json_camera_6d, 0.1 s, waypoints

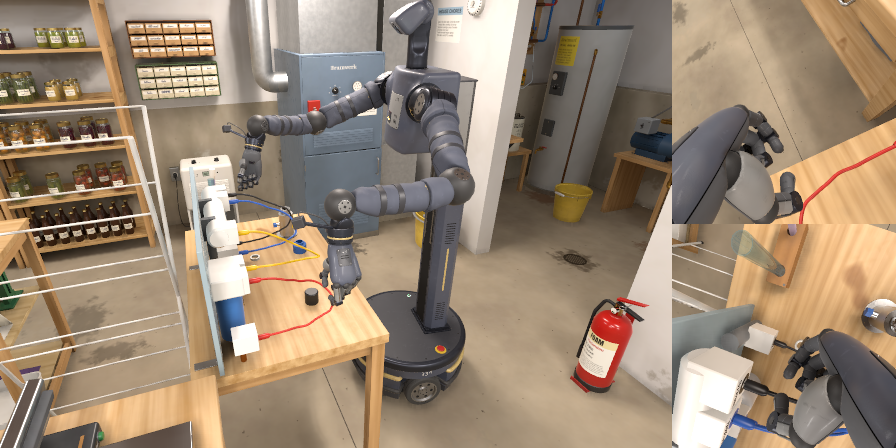R -326 -125 1357, -12 82 -56, -17 54 82, 8, tips 18 30 106, 18 64 108, 6 43 74, -10 41 66, -21 40 60. L -20 168 967, -27 69 67, -36 -72 59, 13, tips 17 -27 107, 17 -67 108, 7 -43 74, -10 -40 66, -22 -39 59. Base. Camera 766, -1 -89 -45
{"right": {"position": [-0.326, -0.125, 1.357], "rotation": [-0.978, -0.195, -0.074, -0.170, 0.539, 0.825], "gripper": 0.008, "thumb": [0.018, 0.030, 0.106], "index": [0.018, 0.064, 0.108], "middle": [0.006, 0.043, 0.074], "ring": [-0.010, 0.041, 0.066], "little": [-0.021, 0.040, 0.060]}, "left": {"position": [-0.020, 0.168, 0.967], "rotation": [-0.893, 0.079, -0.443, -0.357, -0.722, 0.593], "gripper": 0.013, "thumb": [0.017, -0.027, 0.107], "index": [0.017, -0.067, 0.108], "middle": [0.007, -0.043, 0.074], "ring": [-0.010, -0.040, 0.066], "little": [-0.022, -0.039, 0.059]}, "base": [0.000, 0.000, 0.000]}

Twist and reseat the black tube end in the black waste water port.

{"right": {"position": [-0.326, -0.116, 1.350], "rotation": [-0.978, -0.195, -0.076, -0.171, 0.535, 0.828], "gripper": 0.008, "thumb": [0.018, 0.030, 0.106], "index": [0.018, 0.063, 0.108], "middle": [0.007, 0.043, 0.074], "ring": [-0.010, 0.041, 0.065], "little": [-0.022, 0.040, 0.059]}, "left": {"position": [-0.020, 0.168, 0.967], "rotation": [-0.892, 0.076, -0.445, -0.357, -0.722, 0.593], "gripper": 0.013, "thumb": [0.017, -0.027, 0.106], "index": [0.017, -0.067, 0.108], "middle": [0.007, -0.044, 0.075], "ring": [-0.010, -0.041, 0.065], "little": [-0.021, -0.039, 0.058]}, "base": [0.000, 0.000, 0.000]}
